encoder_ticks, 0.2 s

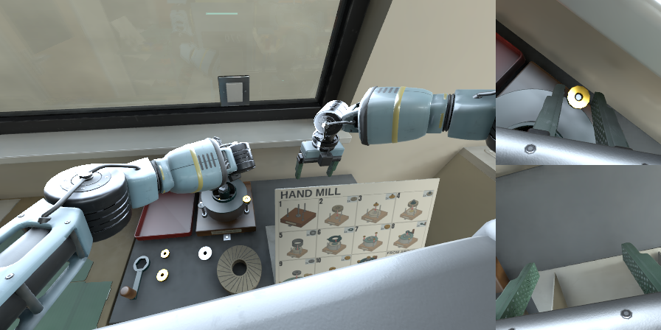R joints 112 48 -121 93 -82 68 -132, 486 -320 962, -2 -1 -100, -12 -99 1, 97. L joints 88 -6 -103 59 47 -75 97, 593 -33 921, 57 19 -80, 33 -94 1, 32. Torso joints 507. Base. Head -12 45. Camera 107 -17 1434, 69 -15 -71, -21 -98 0
3325,2594,666,3102,1112,2827,542,97,3049,1976,880,2717,2578,1195,3153,32,507,0,0,2048,1911,2559

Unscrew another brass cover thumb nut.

3325,2594,666,3102,1112,2826,542,97,3049,1980,879,2724,2577,1197,3150,38,507,0,0,2048,1912,2560
